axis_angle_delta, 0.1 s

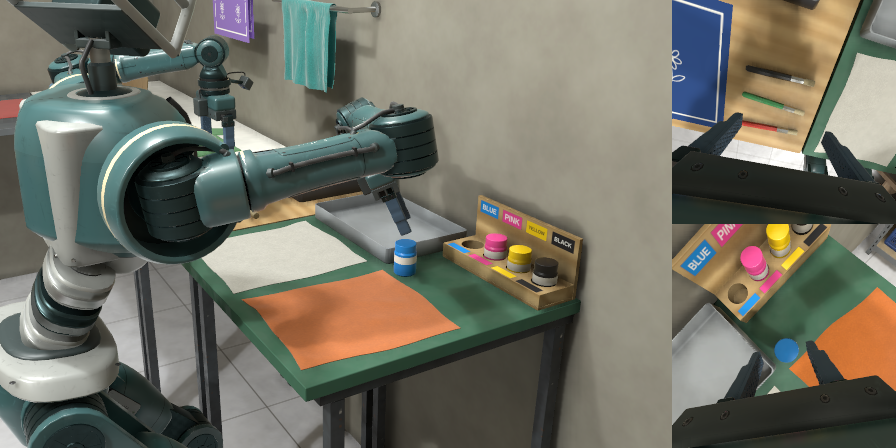R 527 -71 906, 35 -24 -91, -58 -81 -1, 60. L 357 388 960, 0 0 -100, 0 -100 0, 110. Base. Camera -236 -1079 1387, 49 79 -36, 85 -52 0

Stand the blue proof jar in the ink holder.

right position: -0.4 0.3 -0.3; rotation: -0.03 -0.06 -1.00 0.6
left position: 0.0 0.0 0.0
base: 0.0 0.0 0.0
